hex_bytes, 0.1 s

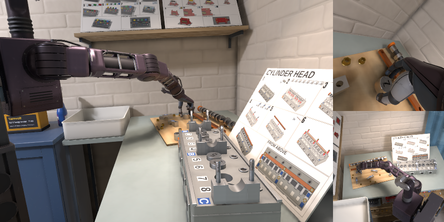R 89 259 1121, 0 100 0, 83 0 56, 45, tips 13 11 105, 20 68 105, 5 68 105, -8 34 55, -18 32 50. Base. Camera 294, -1 21 98, 100 5 0

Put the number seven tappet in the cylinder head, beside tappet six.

8008008008008008008F37FF81F8008007E08008007E1800800800800800800800800800800
